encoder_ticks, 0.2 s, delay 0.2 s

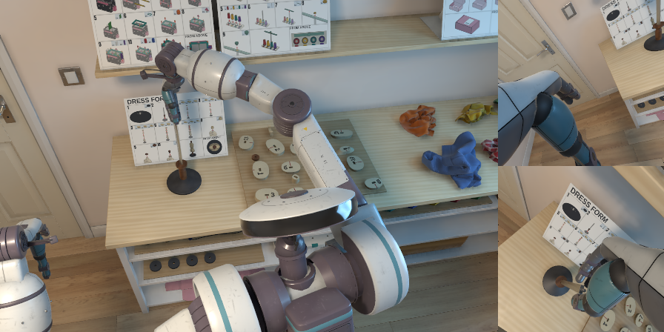R joints 138 2 -103 46 104 -89 47, 883 97 1155, -46 3 -89, 88 -8 -46, 24, tips 22 36 153, 30 80 154, 6 80 155. L joints 27 60 46 120 72 -103 7, 503 597 1106, 0 0 -100, -100 0 0, 119, tips 22 14 152, 30 -130 154, 6 -130 154. Torso joints 410. Base. Camera -305 301 2150, 63 -27 -73, -38 -92 1
3619,2071,878,2569,3234,1040,2586,24,22,36,153,30,80,154,6,80,155,2356,2735,2570,3411,2862,876,2132,119,22,14,152,30,-130,154,6,-130,154,410,0,0,2048

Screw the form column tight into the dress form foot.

3582,2030,950,2475,3239,1041,2019,23,22,36,153,30,80,154,6,80,155,2355,2734,2570,3411,2861,877,2132,119,22,14,152,30,-130,154,6,-130,154,411,0,0,2048
